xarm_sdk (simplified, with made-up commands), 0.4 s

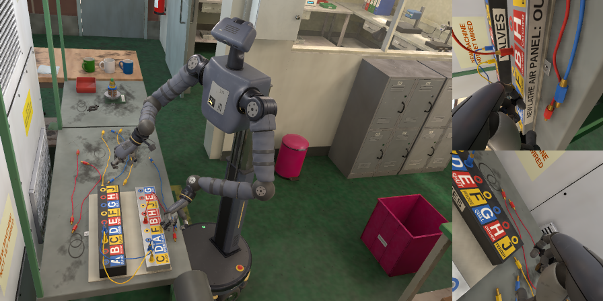R 503 -142 150, -4 -18 -98, 100 -1 -4, 35, tips 15 12 111, 15 81 112, 6 44 74, -10 40 66, -22 39 60. L 446 236 39, 26 73 -64, -90 42 11, 23, tips 17 -21 107, 17 -73 107, 6 -43 74, -10 -40 66, -21 -39 60. Base. Camera 1097 1164 1237, -57 -61 -55, -79 60 14
right.set_servo_cartesian([502.5, -141.7, 149.7, -178.0, 10.4, 89.6])
right.set_gripper_position(311)
right.move_thumb(15.0, 12.3, 111.1)
right.move_index(14.9, 81.1, 111.8)
right.move_middle(6.4, 43.9, 73.9)
right.move_ring(-9.7, 40.2, 65.9)
right.move_little(-21.7, 38.7, 59.9)
left.set_servo_cartesian([445.8, 236.3, 38.9, 170.4, 49.8, -122.3])
left.set_gripper_position(201)
left.move_thumb(16.8, -20.7, 106.5)
left.move_index(17.0, -73.4, 107.4)
left.move_middle(6.0, -43.3, 74.4)
left.move_ring(-10.0, -40.2, 65.8)
left.move_little(-21.4, -39.1, 59.7)
base.move(0.0, 0.0, 0.0)

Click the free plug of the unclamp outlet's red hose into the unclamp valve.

right.set_servo_cartesian([498.4, -184.9, 154.9, -179.9, 14.4, 92.6])
right.set_gripper_position(312)
right.move_thumb(14.7, 12.4, 111.2)
right.move_index(14.9, 80.9, 111.7)
right.move_middle(6.5, 43.9, 74.0)
right.move_ring(-9.7, 40.2, 65.6)
right.move_little(-21.5, 38.6, 59.9)
left.set_servo_cartesian([445.4, 235.5, 38.9, 170.4, 49.9, -122.3])
left.set_gripper_position(198)
left.move_thumb(17.0, -20.4, 105.8)
left.move_index(17.0, -73.5, 107.5)
left.move_middle(6.1, -43.4, 73.9)
left.move_little(-21.4, -39.2, 59.7)
